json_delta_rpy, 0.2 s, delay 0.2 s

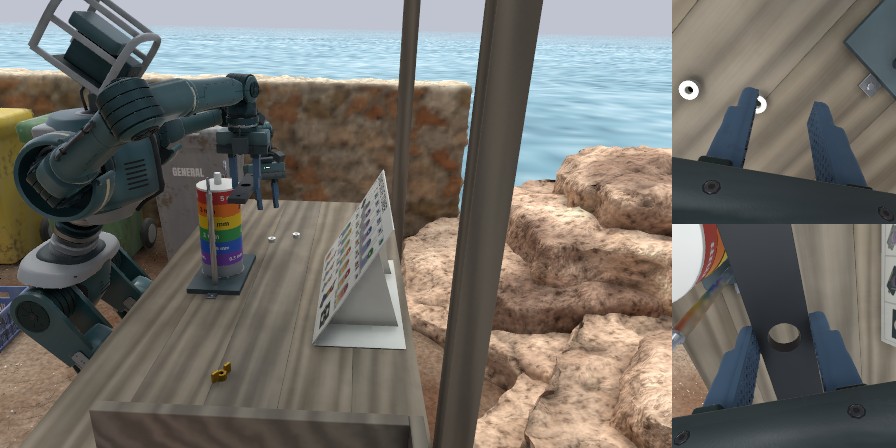R 391 -87 278, 1 0 -100, 100 1 1, 37. L 387 195 128, 13 -25 -96, -86 -52 2, 38. Base. Camera 645 -1167 613, -4 93 -37, 100 5 2

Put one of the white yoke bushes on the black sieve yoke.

{"right": {"position": {"x": -17.3, "y": 38.9, "z": 15.6}, "grip": 0.25}, "left": {"position": {"x": 1.2, "y": 7.6, "z": -14.1}}}
